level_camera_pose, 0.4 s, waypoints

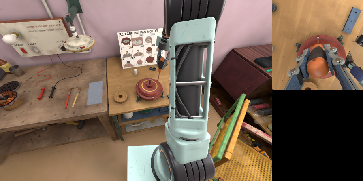R 164 449 574, 0 100 -1, 72 0 -69, 31. Base. Camera 669, 0 78 63, 100 0 0
R541612393500600499572500431031 B500500500

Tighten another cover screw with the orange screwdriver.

R541613393500600499484499401001
